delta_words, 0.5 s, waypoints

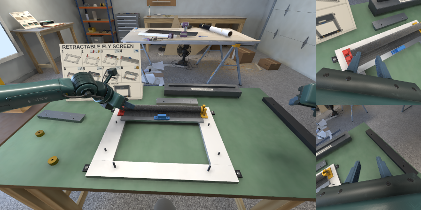R 437 246 322, 35 65 68, 89 -1 -45, 44. L -128 352 463, 41 74 53, 78 2 -63, 40. Base. Head 2 38. Camera 447, 0 61 79, 100 0 0

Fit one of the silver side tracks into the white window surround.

R right 0 L left 68 up 1 away 7 ccw 26 open 8 B500500500
